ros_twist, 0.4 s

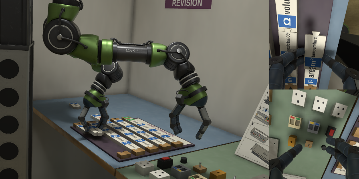R 430 -312 134, -1 0 -100, -68 73 1, 52, tips 0 -35 146, 12 34 147, -12 34 147. L 173 19 36, 0 0 -100, -92 -38 0, 35, tips 0 25 145, 12 -27 147, -12 -27 146. Base. Camera 35 -1212 449, 23 95 -20, 97 -22 7

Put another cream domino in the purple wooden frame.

right_twist: {linear: {x: 0.000, y: 0.000, z: 0.000}, angular: {x: 0.00, y: 0.00, z: 0.00}}
right_gripper: {position: 0.052}
right_thumb: {thumb_x: 0.000, thumb_y: 0.000, thumb_z: 0.000}
right_index: {index_x: 0.000, index_y: 0.000, index_z: 0.000}
right_middle: {middle_x: 0.000, middle_y: 0.000, middle_z: 0.000}
left_twist: {linear: {x: -0.002, y: 0.002, z: -0.012}, angular: {x: 0.00, y: 0.00, z: 0.00}}
left_gripper: {position: 0.019}
left_thumb: {thumb_x: 0.000, thumb_y: 0.000, thumb_z: 0.000}
left_index: {index_x: 0.000, index_y: 0.000, index_z: 0.000}
left_middle: {middle_x: 0.000, middle_y: 0.000, middle_z: 0.000}
cmd_vel: {linear: {x: 0.000, y: 0.000}, angular: {z: 0.000}}
